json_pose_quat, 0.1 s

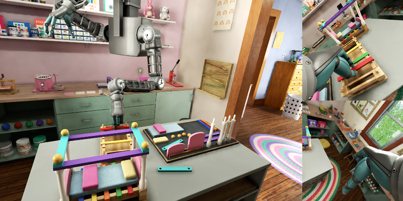R 544 49 517, 0 0 -100, 100 0 0, 96, tips 15 -12 123, 21 106 124, 4 106 125, -13 107 122. L 483 356 83, 0 -1 -100, -63 -78 1, 3, tips 16 -34 125, 16 -58 126, 6 -45 65, -10 -42 58. Base. Camera 1006 909 507, -79 -51 -34, -56 82 6
{"right": {"position": [0.544, 0.049, 0.517], "rotation": [0.000, -0.707, -0.707, 0.000], "gripper": 0.096, "thumb": [0.015, -0.012, 0.123], "index": [0.021, 0.106, 0.124], "middle": [0.004, 0.106, 0.125], "ring": [-0.013, 0.107, 0.122]}, "left": {"position": [0.483, 0.356, 0.083], "rotation": [0.004, 0.943, -0.334, 0.000], "gripper": 0.003, "thumb": [0.016, -0.034, 0.125], "index": [0.016, -0.058, 0.126], "middle": [0.006, -0.045, 0.065], "ring": [-0.010, -0.042, 0.058]}, "base": [0.000, 0.000, 0.000]}

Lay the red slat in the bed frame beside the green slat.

{"left": {"position": [0.482, 0.357, 0.080], "rotation": [0.002, 0.940, -0.341, 0.005], "gripper": 0.000, "thumb": [0.017, -0.042, 0.123], "index": [0.017, -0.051, 0.124], "middle": [0.006, -0.045, 0.064], "ring": [-0.010, -0.041, 0.059]}}
